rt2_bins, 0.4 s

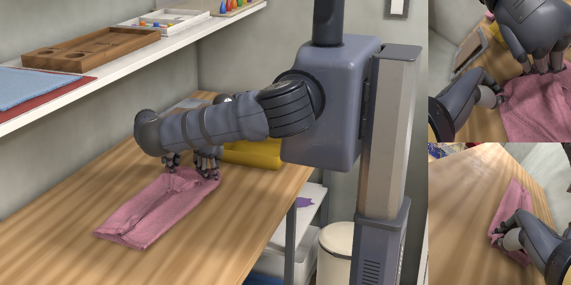R 411 -119 27, 0 2 -100, 4 100 2, 0, tips 14 35 125, 25 46 124, 3 51 125, -12 47 121, -28 49 109. L 547 -121 27, 0 -3 -100, 4 100 -3, 1, tips 13 -34 125, 17 -49 125, 3 -51 126, -13 -47 122, -28 -49 109. Base. Camera -294 1288 798, 41 -83 -39, -90 -44 -2

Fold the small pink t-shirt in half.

0 129 148 153 121 130 128 254 128 128 128 128 128 128 128 128 128 128 128 128 128 128 128 129 148 153 108 128 128 255 128 128 128 128 128 128 128 128 128 128 128 128 128 128 128 128 128 128
